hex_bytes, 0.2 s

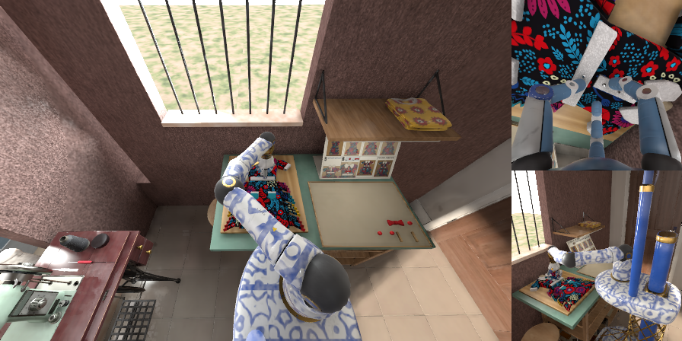R 50 763 592, 0 100 4, 0 -4 100, 40, tips 0 -27 144, 25 15 147, -25 14 147. Base. Head 0 52. Camera 831, 0 78 62, 100 0 0

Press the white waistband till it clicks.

7F47F975282B803804C8C8008457FD7E57F180081A7ED800800800800800800
